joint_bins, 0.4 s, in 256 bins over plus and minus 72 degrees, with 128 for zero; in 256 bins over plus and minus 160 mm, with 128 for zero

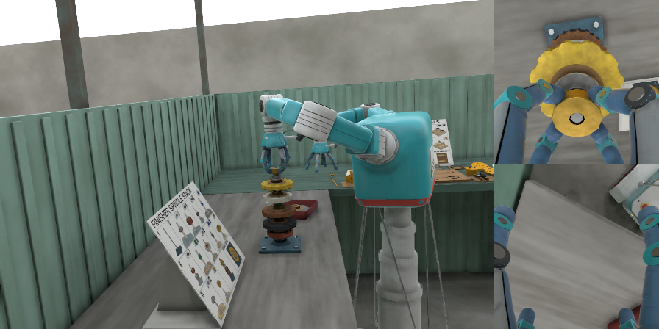R joints 70 85 -65 120 95 -84 -38, 394 -352 915, 1 0 -100, 1 100 0, 126, tips 0 -73 123, 73 0 123, 0 72 123, -72 0 123. L joints 93 96 -68 124 -65 96 -165, 342 356 1050, -1 0 -100, -81 58 0, 32, tips 0 23 122, 22 0 122, 0 -23 122, -23 0 122. Torso joints 386. Base. Camera -199 1695 1324, 43 -89 -17, -90 -42 -7

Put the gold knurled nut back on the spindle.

128 128 128 128 128 128 128 255 128 128 128 128 128 128 128 128 128 128 128 128 128 128 128 128 128 128 132 72 128 150 139 156 126 146 129 98 147 99 126 146 128 128 128 128
